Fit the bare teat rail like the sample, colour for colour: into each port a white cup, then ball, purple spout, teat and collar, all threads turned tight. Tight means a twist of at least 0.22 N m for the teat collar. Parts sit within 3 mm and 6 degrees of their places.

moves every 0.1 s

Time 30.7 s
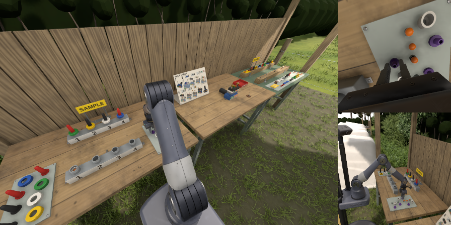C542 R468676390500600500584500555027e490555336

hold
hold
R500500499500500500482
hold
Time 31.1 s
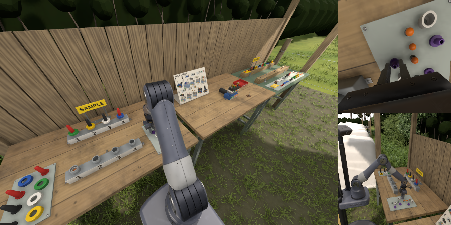C542 R467676390500600500584500555021e490556336

hold
R501499500
hold
hold
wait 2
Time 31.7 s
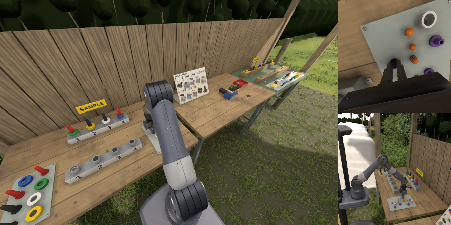C542 R468676390500600500584500555014e490556336

R500498499
R500495499
R499491498
R496489496
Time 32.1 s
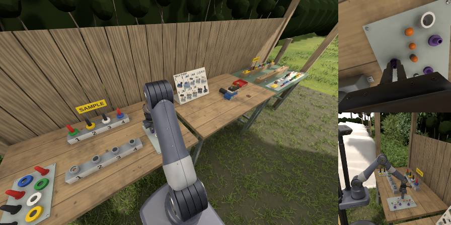C542 R467674389500600500584500555014e491555335

R492485492
R487480489
R481476484
R475473479
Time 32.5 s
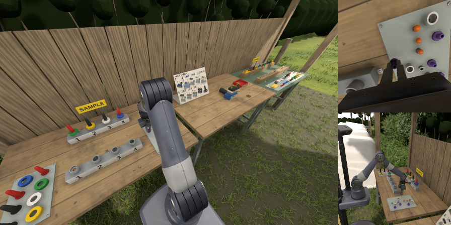C542 R460665384500600501584499555014e489550329

R469474475
R463475472
R461479469
R460482468
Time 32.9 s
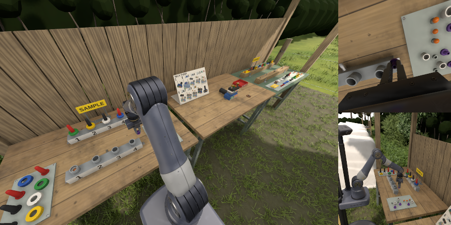C542 R443655371500600501584499555014e485544319

R459486468
R458489467
R457491466
R458493466
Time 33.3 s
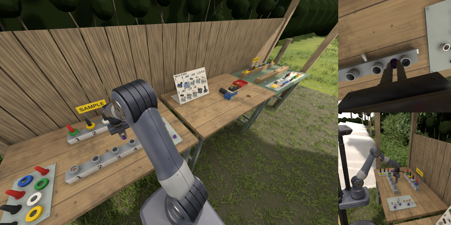C543 R425654356500600501584499555014e478548311

R457495467
R458497467
R457499466
R458500466
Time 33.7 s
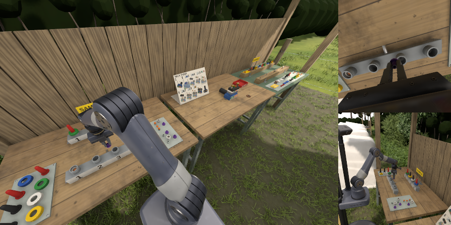C543 R406654341501600500584499555014e469550305

R458502467
R457503467
R457504467
R459504467
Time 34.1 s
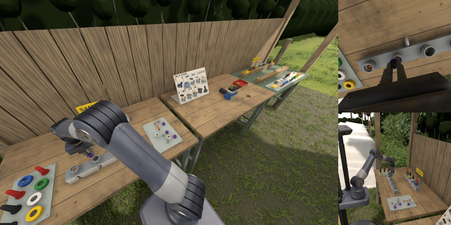C543 R386655327501600500584499555014e458557300

R463505470
R467506473
R473505478
R478504483
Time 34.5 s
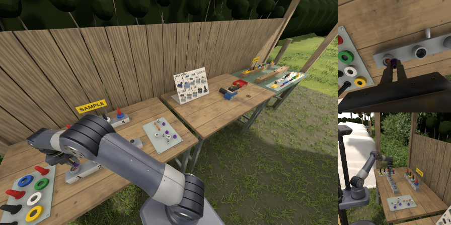C543 R373658316501600500584499555014e448565295

R485504488
R491504492
R496501496
hold
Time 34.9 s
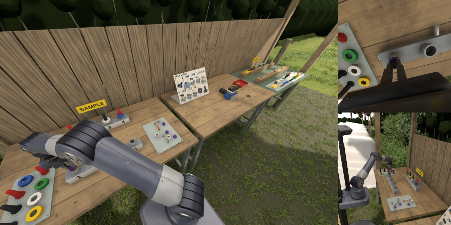C543 R368660313500600500584500555014e445569294

R501499500
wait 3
R502499500
hold
R502498501
hold
R502499500
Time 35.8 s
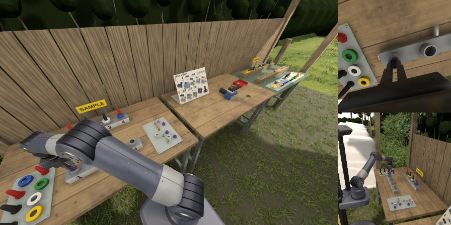C543 R369659313500600500584500555014e445569294

hold
hold
R501502500
R501505500
R501505500
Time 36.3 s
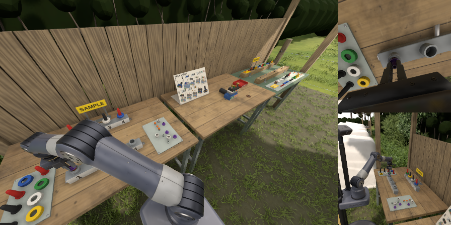C543 R369661313500600500584500555014e445569294

R501504500
R501502500
R500501500
R501500499
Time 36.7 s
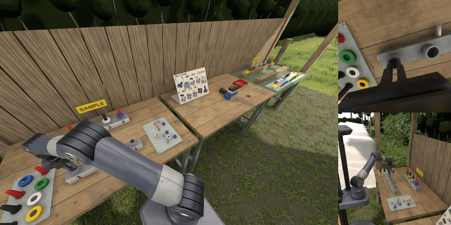C543 R369662313500600500584500555014e444570294

hold
R502500499
R502500500
hold
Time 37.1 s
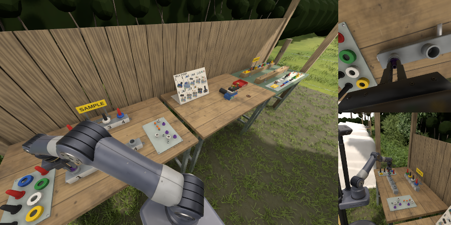C543 R369663313500600500584500555014e444570294

R501500500
hold
hold
hold
R501501500
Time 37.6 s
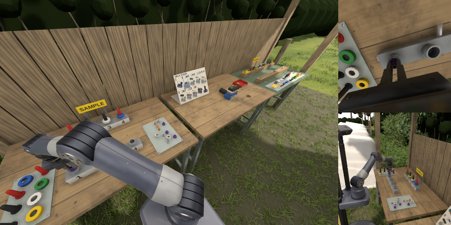C543 R369663313500600500584500555014e444570294

R501502500
R502502500
R502501500
R501500500
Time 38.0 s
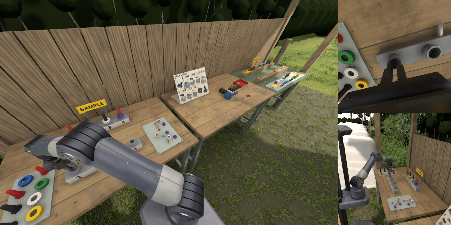C543 R369664313500600500584500555014e444571294

hold
hold
R501499500500501500525
hold
hold
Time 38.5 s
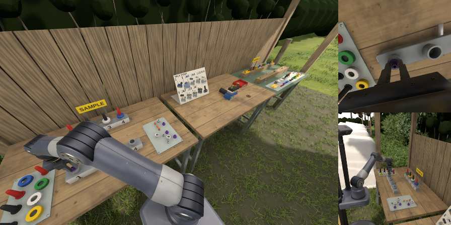C543 R369664313500600500584500554028e444571294

hold
hold
hold
R502498500
R502495500
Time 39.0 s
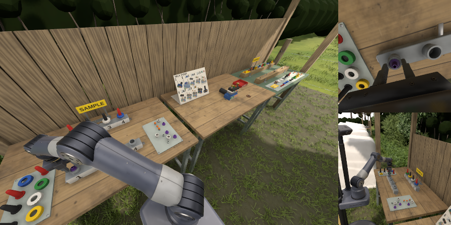C543 R369664313500600500584500554039e444571294

R502492500
R504486501
R508480504
R517477510
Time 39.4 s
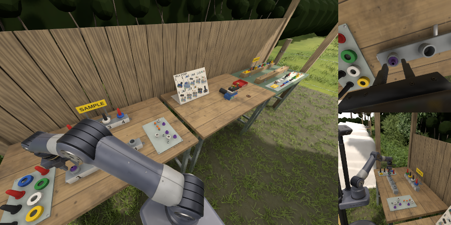C543 R370659314500600500584500554039e446568294

R526478515
R535482520
R542487525
R546491527500499500500
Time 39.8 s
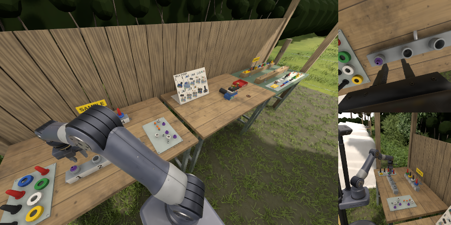C543 R384651323500600500584500554039e457557297

R548495528
R548499528
R547501528
R547503528
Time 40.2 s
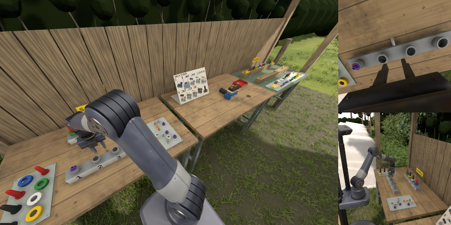C543 R405651335500600500584500555039e469549301

R547505528
R548506529
R547507528
R546509527
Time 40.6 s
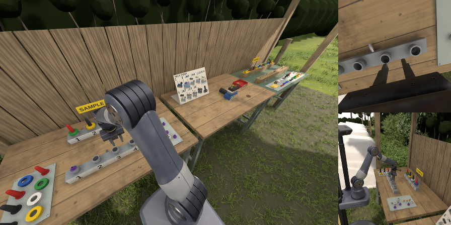C543 R425653348500600500584500555039e479545305

R546511527
R546512528
R546513528
R546515527
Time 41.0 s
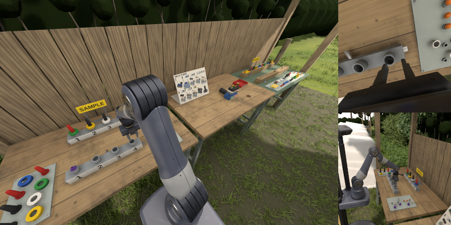C542 R444655360500600500584500555039e486540312

R545516527
R544517526
R542517525500500500500
R537516522
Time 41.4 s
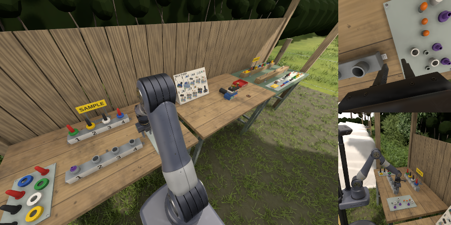C542 R463662372499600500584501555039e492543320

R532515519
R525512515
R519510511
R513507507
